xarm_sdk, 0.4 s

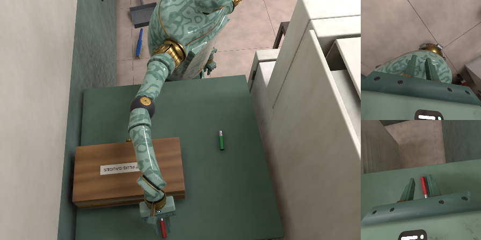R 566 -782 924, 41 -33 -85, -65 -76 -2, 32. L 38 256 319, -1 0 -100, 99 -16 -1, 24. Base. Camera 780 -917 2086, -32 38 -87, 79 62 -2
right.set_servo_cartesian([566.2, -782.5, 924.5, -178.8, -31.4, -41.2])
right.set_gripper_position(251)
left.set_servo_cartesian([37.9, 255.7, 319.4, -179.4, -0.2, 80.8])
left.set_gripper_position(185)
base.move(0.0, 0.0, 0.0)

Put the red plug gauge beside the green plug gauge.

right.set_servo_cartesian([567.0, -782.7, 916.0, -179.0, -31.7, -41.2])
base.move(-0.1, 0.0, 0.0)
